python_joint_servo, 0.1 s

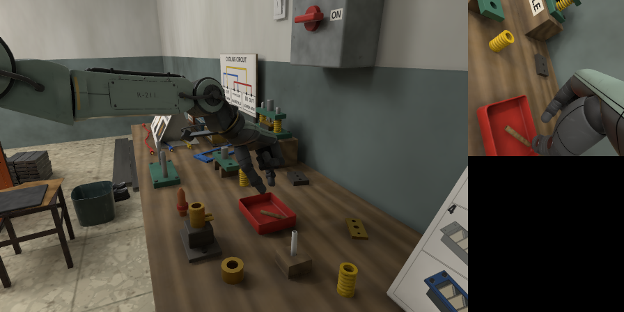R joints -35 25 57 -13 -41 -17, 662 357 93, 31 -25 -91, 64 77 1, 13, tips 19 33 148, 21 77 150, 8 54 80, -13 50 74. Torso joints 827. Camera 562 -252 396, 4 93 -35, 100 -5 -3
arm.servo_j([-0.607, 0.444, 0.998, -0.229, -0.711, -0.295])
arm.gripper.move(0.013)
arm.move_thumb(0.019, 0.033, 0.148)
arm.move_index(0.021, 0.077, 0.150)
arm.move_middle(0.008, 0.054, 0.080)
arm.move_ring(-0.013, 0.050, 0.074)
torso.move(0.827)

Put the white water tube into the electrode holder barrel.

arm.servo_j([-0.589, 0.414, 1.152, -0.185, -0.836, -0.340])
arm.gripper.move(0.021)
arm.move_thumb(0.019, 0.028, 0.148)
arm.move_index(0.020, 0.084, 0.150)
arm.move_middle(0.008, 0.053, 0.084)
arm.move_ring(-0.013, 0.049, 0.078)
